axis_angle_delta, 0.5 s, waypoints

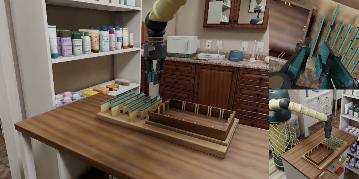R 859 -360 189, 0 0 -100, 41 91 0, 19. Base. Camera -4 -404 396, 95 14 -28, 15 -99 1

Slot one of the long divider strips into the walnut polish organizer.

position: 3.0 2.1 -5.3; rotation: 0.09 -0.98 -0.19 0.4; gripper: 1.9
base: 0.0 0.0 0.0
